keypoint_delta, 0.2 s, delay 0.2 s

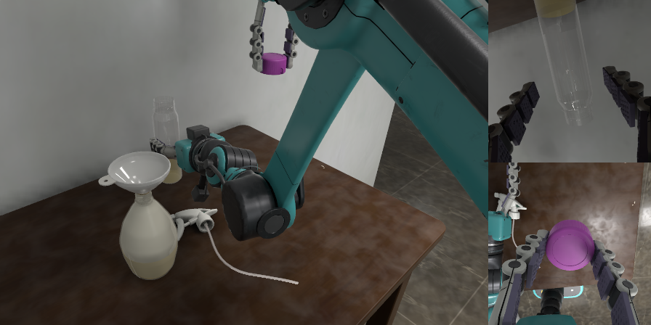R 62 206 715, 0 100 0, 91 0 41, 51. L -133 384 713, -49 26 84, -86 0 -50, 80. Camera 524, 2 52 85, 100 -3 0

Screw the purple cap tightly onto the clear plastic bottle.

R499500500510500504493500497 L472500549501501500501500500
